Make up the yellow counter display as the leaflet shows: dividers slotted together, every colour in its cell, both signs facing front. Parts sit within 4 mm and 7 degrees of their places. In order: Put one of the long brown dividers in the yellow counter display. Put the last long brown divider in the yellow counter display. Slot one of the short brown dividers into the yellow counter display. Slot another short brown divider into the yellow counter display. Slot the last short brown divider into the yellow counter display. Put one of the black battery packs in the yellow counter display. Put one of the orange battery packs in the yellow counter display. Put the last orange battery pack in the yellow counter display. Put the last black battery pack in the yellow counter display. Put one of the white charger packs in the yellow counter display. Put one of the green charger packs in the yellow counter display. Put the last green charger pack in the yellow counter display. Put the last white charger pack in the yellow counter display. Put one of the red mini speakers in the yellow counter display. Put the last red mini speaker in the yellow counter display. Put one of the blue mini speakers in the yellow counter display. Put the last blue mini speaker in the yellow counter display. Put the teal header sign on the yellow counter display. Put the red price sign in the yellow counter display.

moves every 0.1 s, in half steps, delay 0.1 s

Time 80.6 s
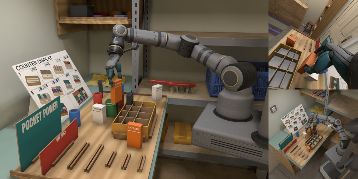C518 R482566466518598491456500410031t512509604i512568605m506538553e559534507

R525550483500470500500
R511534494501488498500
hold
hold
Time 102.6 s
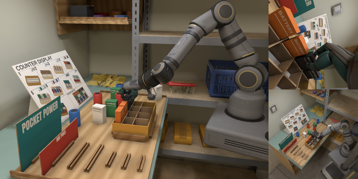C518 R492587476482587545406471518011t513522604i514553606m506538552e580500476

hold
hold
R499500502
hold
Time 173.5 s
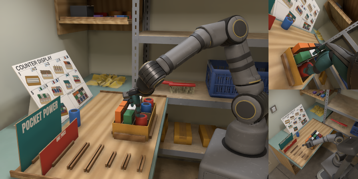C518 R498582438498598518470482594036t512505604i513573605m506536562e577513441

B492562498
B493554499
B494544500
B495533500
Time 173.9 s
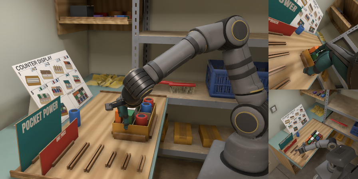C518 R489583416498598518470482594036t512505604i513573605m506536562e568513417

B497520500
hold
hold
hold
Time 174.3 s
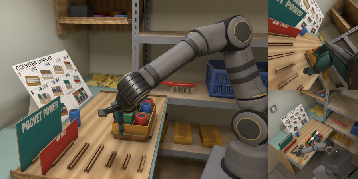C518 R487582409498598518470482594036t512505604i513573605m506536562e564513408

hold
R488492501501496498500
R476484509502490496500t500497500i500503500
R449490541502478495500
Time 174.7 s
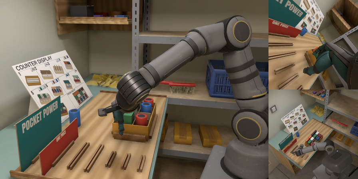C518 R486582409498598519469482593036t512505604i513573605m506536562e564513409

R424500578501466492500
R404512611501456492500
R395516626504452491500e467538569
R391516631504450491500
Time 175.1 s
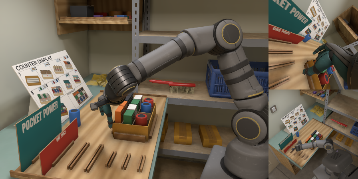C518 R474582421500598519452483586040t512503604i512576605m506536562e561515414

R389518635506448492500
R389518635505448494500
R389518635507448494500
R392516629509450495500e446588561
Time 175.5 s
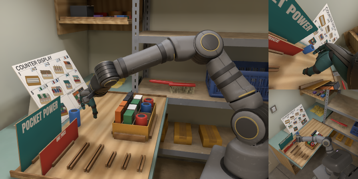C518 R458584440500598521431484571040t512503604i512576605m506536562e554524425

R398516621509454495500e442598551
R422516596508464497500
R447516570505474498500
R472512538
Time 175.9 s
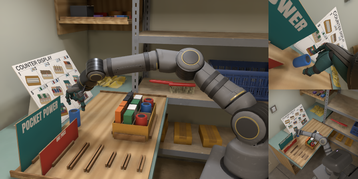C518 R441587459498597524415485550040t512503604i512576605m506536562e544539434

hold
R495502506501498503500
hold
hold
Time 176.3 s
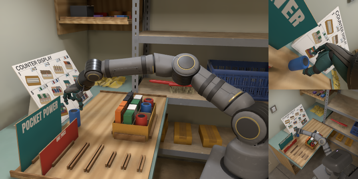C518 R437589464496597526412485544040t512503604i512576605m506536562e542543435

R502498501
hold
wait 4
R501498498
R499498497
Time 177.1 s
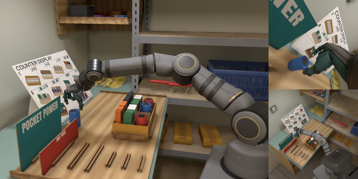C518 R437589464496597526412484544040t512503604i512576605m506536562e542543435

hold
hold
hold
R502510501
R502520501
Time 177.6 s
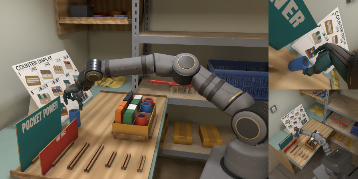C518 R437588464496597526412484544040t512503604i512576605m506536562e542543435

R502534501
R499540502t500503500i500497500
R499540502500498500500t500505500i500495500
R499534502i500495500
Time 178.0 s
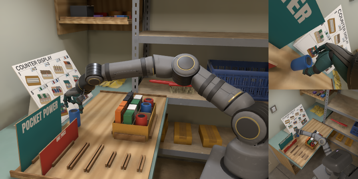C518 R437593464496597526412484544040t512503604i513575605m506536562e541544435

R502522501t500504500i500495500
Rt500503500i500495500
Rt500503500i500495500
Rt500504500i500495500
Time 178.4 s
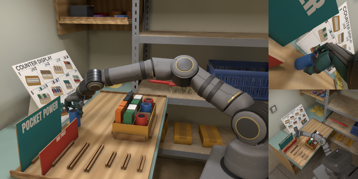C518 R437598464496597526411484543031t512508604i513569605m506536562e541545436

Rt501504500i500495500
Rt501500500i501500500
Rt501503500i501496500
Rt501508499i501492499m500500498
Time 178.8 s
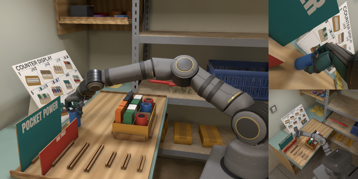C518 R437598464496597526411484543028t512510605i513566605m506536562e541545436

R500490500t501511499i501489498m500500497
R500474500t500511499
R509446500500496500500t500512499i500488498m500500497
R522412499500492500500m500500497e532464506
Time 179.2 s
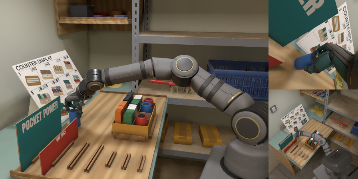C518 R437597464496597526411484543026t513511604i513564605m506536560e541545436

R549390498500480500500e565444520
R581386495500468500500m500500497e602430531
R613398492500454500500e636426539
R635416488500446500500e659440541
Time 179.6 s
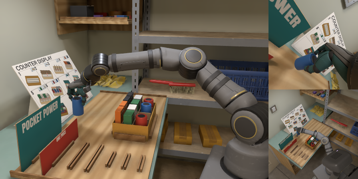C518 R443581464493597525408484535026t513511605i512564605m506536557e550537438

R646432487498440499500i502489498m500500498e667466544
R651440486499438497500e664498545
R653440487498436499500e656528548
R653440487498436499500m500501499e644552545
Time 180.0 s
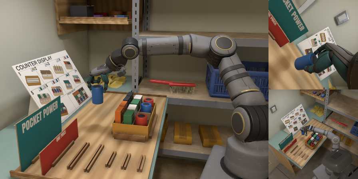C518 R462570462487596523402484509026t513511605i512564605m506536554e576529445

R654440488498436499500e629568540
R654446488498436499500e611576532
R647474489498438499500e597582524
R632522489498444499500e586590519
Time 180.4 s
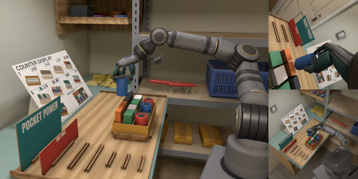C518 R490560459479596516406484470027t512511605i513563605m506537553e599538452

R600570492498456499500
R561606496
R527608499
R509590500499496497500
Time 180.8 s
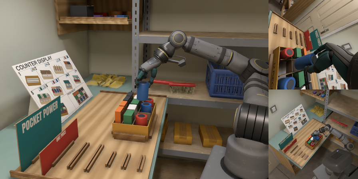C518 R508567458475596510417484446027t512511605i513563605m506537553e612552454

R501558498
hold
R500510500
R500502500
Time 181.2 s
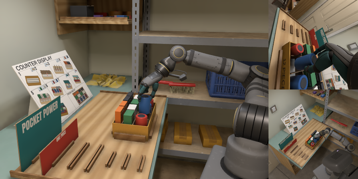C518 R510579458476597509418484445027t512511605i513563605m506537553e615557455

hold
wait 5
R496504498502500496500
R495512498504500495500
R493526497505500494500
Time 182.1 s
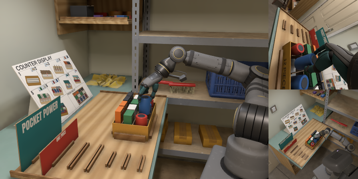C518 R510580458476597509418485445027t512511605i513563605m506537553e615557455

R495540498
R498550499501500498500
R500552500e507524503
R500546500e505524504
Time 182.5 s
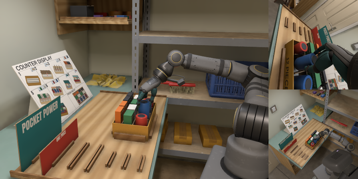C518 R509586457479597511417488445027t512511605i513563605m506537553e614557455

R500536500
R499524502
R500514500
hold
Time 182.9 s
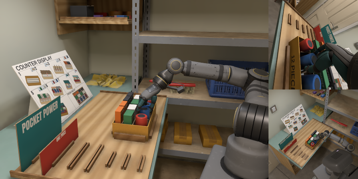C518 R509592457479597511418488445027t512511605i513563605m506537553e615561455

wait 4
R499500502
hold
hold
hold
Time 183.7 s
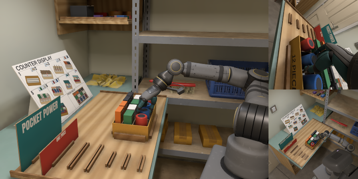C518 R509593457479597511418488445027t512511605i513563605m506537553e615561455

Rt500506499i501495499
Rt501500500i500499500
Rt500499500i500501500
R497498501t500498500i500501500
R498490499t500498500i500502500
R498480499t500497500i500503500
R500460500t500495500i500507500m500499503
R500448500t500497500m500499506
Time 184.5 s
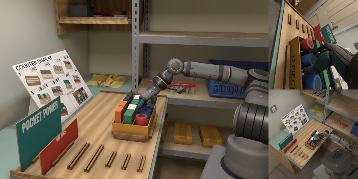C518 R509592457479597511417488445031t513508605i513566605m506537553e615560455

R500448500m500499506
R498458499i500502500m500500505
R498476499m500501504
R497488501
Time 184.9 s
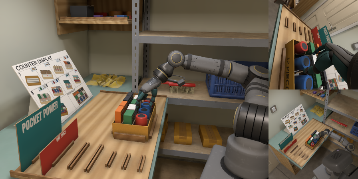C518 R509584457479597511417488445037t512505605i513572605m506536559e614557455

R499496502t500501500
hold
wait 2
R500502500
Re501498503
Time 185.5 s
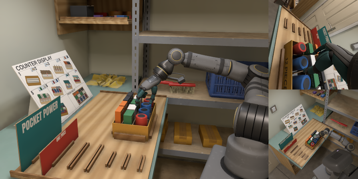C518 R509583457479597511418488445037t513505605i513573605m506537562e614556455

Re504490502
Re504480502
Re504474502
Re505470502
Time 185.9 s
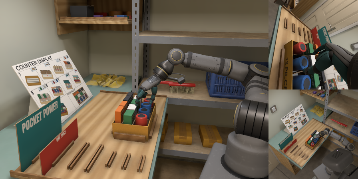C518 R509583457479597511417488445037t513505605i513573605m506537562e614555455

Re505468502
Re504468502
Re502470501
Re502474501
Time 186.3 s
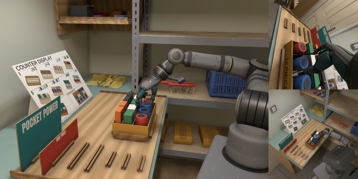C518 R509583457479597511418488445037t513505605i513573605m506537562e615550455

R499498502
Re502484501
hold
R498498499
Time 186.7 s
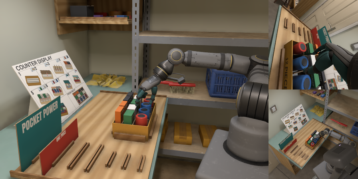C518 R509583457479597511418488445037t513505605i513573605m506537562e616547456

hold
hold
hold
R491486496500502500500
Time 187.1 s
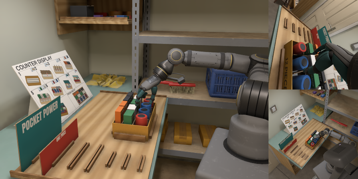C518 R509583457479597511418488445037t513505605i513573605m506537562e615546456

R478474490498504499500t500502500i500496500
R444468473496514498500t500507500i500491500
R410472457495522498500t500511500i500487500
R379474443493532497500t500511500i500488500
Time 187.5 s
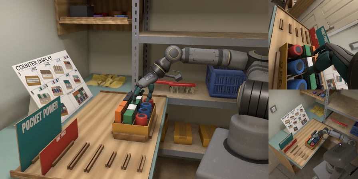C518 R504579455480597510415488448030t513509605i513567605m506537562e613543456

R364474437491536496500t500510500i500489500e377412500
R357472432490538498500t500509500i500495500
R356472431491538500500t500503500i500496500
R354472430491538500500t500504500
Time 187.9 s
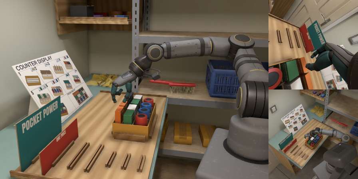C518 R485576446484598509407489464014t513520605i513556605m506537562e594529457

R354472430491538500500t500502499i500497499e354440444
R353470432490538502500t501507498i501493498m500500499e356460435
R355470433492538503500t500501500i500499500m499500500e358480430
R355470433492540503500t500503500i500498500e361496423
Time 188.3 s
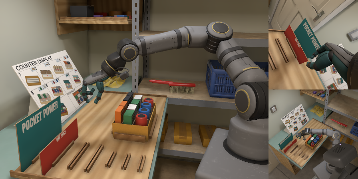C518 R459571433487599506401488488006t513526604i513551604m506537562e570518449

R357472432492538503500t500506499i501495499m500500498e362516416
R360472435491538505500t499500500i500501500m500500501e367532410
R371476440491534505500i499504501
R400486453494528504500t500496501
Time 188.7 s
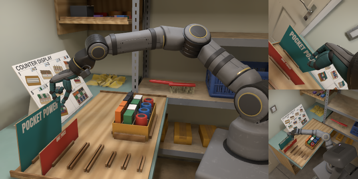C518 R435566422488599504401488510003t513528604i514550604m505537561e547520436

R433496468497520503500
R465500484
hold
R496500500
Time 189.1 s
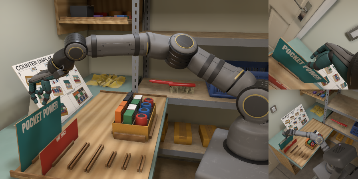C518 R425565416487599502403487520007t513525604i513553605m505537563e534526424

hold
hold
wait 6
R502496501
hold
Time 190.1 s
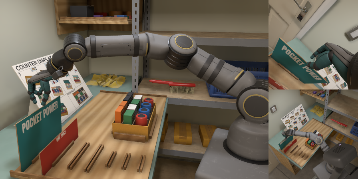C518 R424566416487599503403486521007t513525604i513553605m505537563e534527423

hold
hold
hold
R501514503
R503530503t500503500i500497500
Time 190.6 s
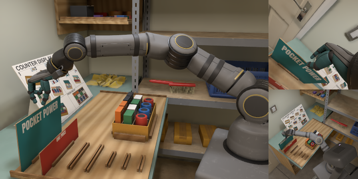C518 R424565416487599503403486521007t513525604i513553605m505537563e534527423

R503544503t500505500i501495500
R503546503t500505500
R501534503t500505500i501495500
R501518503t500504500i501495500
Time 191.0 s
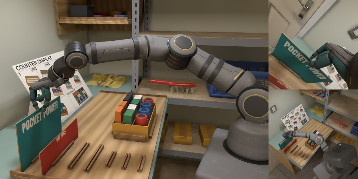C518 R424571416487599503403486521002t513529604i513549605m505537563e534527425

Rt500504500i500495500
Rt500505500i500495500
Rt500501499i500498499
Rt500505498i501494497m500500498
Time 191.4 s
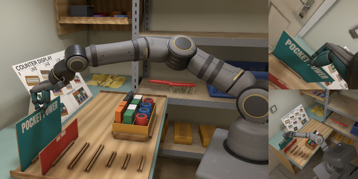C518 R424573417487599503403486521000t513533605i514545606m505537563e534528425

R501492503m500500497
R502478501t501509497i501495498
R503448503t500509498m500500497
R505410504
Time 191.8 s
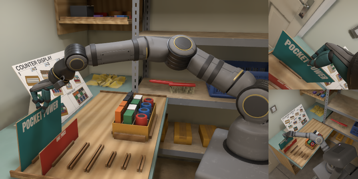C518 R424572417487599503403487521000t513531605i514542605m505537560e534528425

R518388519498500499500e512476497
R537378539496500498500m500500497e529466513
R563396565495500498500e552458541
R585424589495500498500e576454560
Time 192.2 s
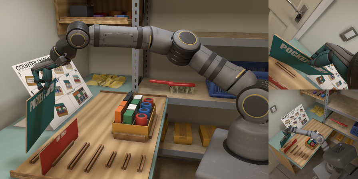C518 R426557419487599502403487521000t512531605i514542605m505537558e536524424

R598454603493500497500e593458572
R608474612494500495500e602466572
R609482614492500494500e601476567
R611486615492500494500t502509497i500497499e598486559
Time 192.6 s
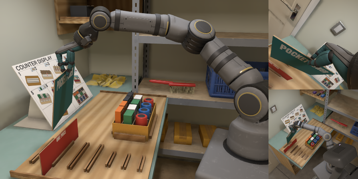C518 R443546437489599498403489521000t512531605i514542605m505537556e550517435

R609486614491500496500e594496553
R610488613491500496500e591504547
R610488613492500494500e584510542
R611488615492500494500
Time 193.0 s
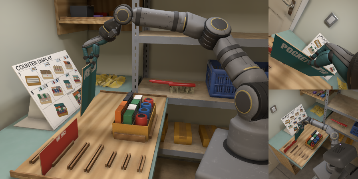C518 R461544455491599494403492522000t512532605i514543605m505537556e566515444

R603502607492500494500
R591530595493500497500
R568550572
R541556545496500498500
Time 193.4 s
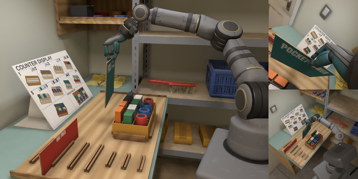C518 R477545472493599490403495522000t512532605i514543605m505537556e578517450

R520542520
R505524504
R500510500
hold
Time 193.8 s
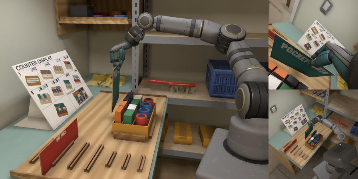C518 R481552476494599489403496522000t512532605i514543605m505537556e583520452

hold
hold
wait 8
R503502499499506497500
R507502499498512495500
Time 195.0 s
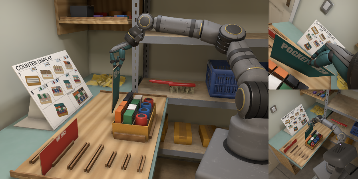C518 R481552476494599489403496522000t512532605i514543605m505537556e583520452

R511504496497518492500e504486491
R513502495498522490500
R512504497498522490500
R511502496497520492500
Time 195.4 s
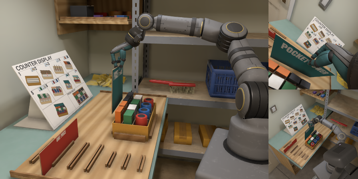C518 R482553475496599488405500530000t512532605i514543605m505537556e584518451

R508502497498514495500
hold
hold
hold
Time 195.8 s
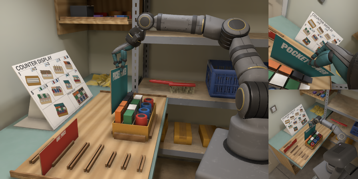C518 R484553475499599487408504539000t512532605i514543605m505537556e584515449

hold
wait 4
R504498500498500499500
R509500500
R509504500497500501500
